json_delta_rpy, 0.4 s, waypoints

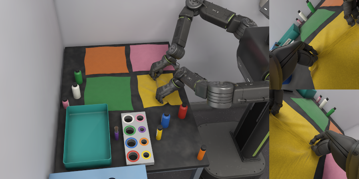R 529 -177 12, 1 0 -100, 100 0 1, 0, tips 14 43 99, 25 46 104, 2 49 104, -11 44 102, -23 46 92. L 526 -15 13, 0 0 -100, -100 0 0, 0, tips 16 -42 100, 22 -50 105, 4 -44 105, -10 -41 103, -23 -42 92. Base. Camera 806 916 1107, -10 -68 -73, -99 11 3

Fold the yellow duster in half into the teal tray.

{"right": {"position": {"x": -0.1, "y": -0.7, "z": 14.1}, "rotation": {"roll": 0.0, "pitch": 0.2, "yaw": 0.0}, "thumb": {"thumb_x": 2.7, "thumb_y": 20.4, "thumb_z": -13.6}, "index": {"index_x": -7.9, "index_y": -14.0, "index_z": -7.0}, "middle": {"middle_x": 1.0, "middle_y": -8.0, "middle_z": -3.0}, "ring": {"ring_x": 0.1, "ring_y": 0.2, "ring_z": -0.2}, "little": {"little_x": 0.1, "little_y": 0.0, "little_z": 0.0}}, "left": {"position": {"x": 0.2, "y": -0.5, "z": 13.8}, "rotation": {"roll": 0.0, "pitch": 0.2, "yaw": 0.0}, "thumb": {"thumb_x": 1.2, "thumb_y": -22.4, "thumb_z": -14.3}, "index": {"index_x": -5.6, "index_y": 20.7, "index_z": -9.9}, "middle": {"middle_x": 0.1, "middle_y": 11.2, "middle_z": -6.2}, "ring": {"ring_x": 0.0, "ring_y": 0.1, "ring_z": 0.0}, "little": {"little_x": 0.5, "little_y": -0.6, "little_z": 0.0}}, "base": {"forward": 0.0, "left": -0.1, "turn_left": 0.0}}
